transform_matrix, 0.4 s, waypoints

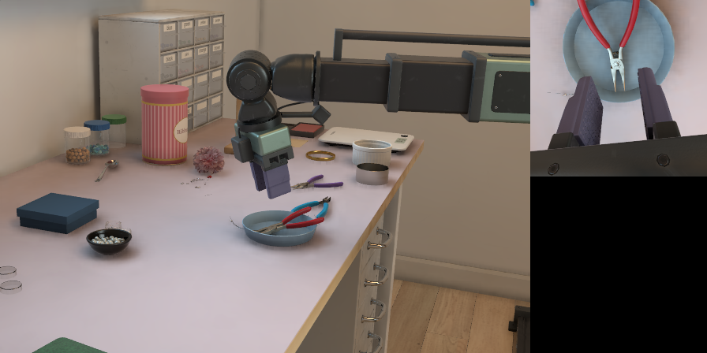R 577 136 91, -18 -18 -97, -70 71 0, 34. Camera 222 1217 433, 31 -91 -28, -94 -33 4
matrix: -0.688 -0.703 -0.179 0.577 -0.680 0.711 -0.179 0.136 0.253 -0.002 -0.968 0.091; gripper: 0.034

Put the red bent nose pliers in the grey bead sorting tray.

done
